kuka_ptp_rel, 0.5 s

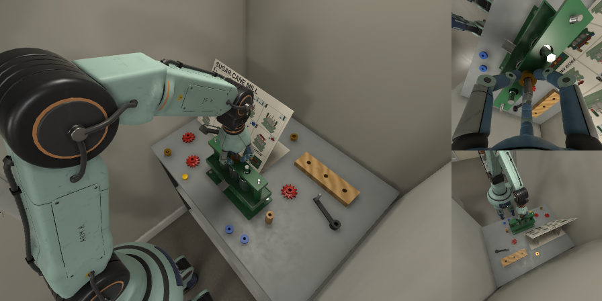R joints -9 15 110 1 49 4, 438 76 1049, 0 2 -100, 100 9 0, 25, tips 0 -19 146, 19 11 146, -18 11 146. Torso joints 311. Base. Camera 193 -245 1659, 32 48 -82, 77 -63 -7

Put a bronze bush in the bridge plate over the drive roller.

PTP_REL {A1 0.02, A2 0.60, A3 0.36, A4 0.01, A5 -0.96, A6 -0.04}
GRIP(10.1)
SET_thumb({thumb_x 0.0, thumb_y -4.5, thumb_z 3.1})
SET_index({index_x 5.3, index_y 3.2, index_z 4.0})
SET_middle({middle_x -4.7, middle_y 3.1, middle_z 4.0})
